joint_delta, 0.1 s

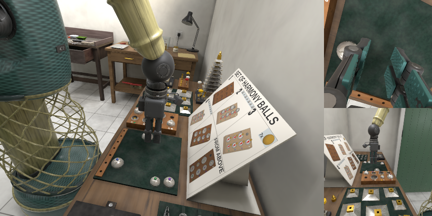R joints 139 17 5 115 -36 -28 22, 664 -280 74, 0 0 -100, 5 -100 0, 34. Torso joints 578. Camera 705 -696 429, -4 86 -52, 99 10 8

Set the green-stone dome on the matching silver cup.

R494540478476479490454500
